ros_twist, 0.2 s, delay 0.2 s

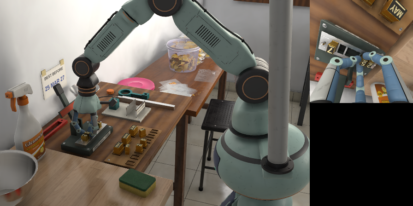R 526 36 52, 3 8 -100, 22 97 8, 11, tips 0 -9 142, 15 3 145, -16 4 145. Base. Camera 105 1131 764, 15 -88 -46, -99 -17 0

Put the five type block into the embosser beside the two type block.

twist: {linear: {x: 0.000, y: 0.000, z: 0.000}, angular: {x: 0.00, y: 0.00, z: 0.00}}
gripper: {position: 0.005}
thumb: {thumb_x: 0.000, thumb_y: -0.031, thumb_z: 0.010}
index: {index_x: 0.040, index_y: 0.015, index_z: 0.017}
middle: {middle_x: -0.042, middle_y: 0.015, middle_z: 0.017}
cmd_vel: {linear: {x: 0.000, y: 0.000}, angular: {z: 0.00}}
